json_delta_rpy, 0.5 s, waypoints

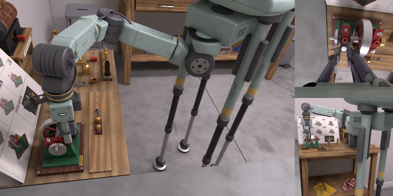R 773 -28 117, 0 0 -100, -46 -89 0, 18. Base. Camera 955 425 666, -56 -51 -65, -73 68 9

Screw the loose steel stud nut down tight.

{"arm": {"position": {"x": 2.9, "y": 2.3, "z": -0.3}, "rotation": {"roll": 0.0, "pitch": 0.0, "yaw": -45.0}, "grip": 0.08}, "base": {"forward": 0.0, "left": -0.2, "turn_left": 0.0}}
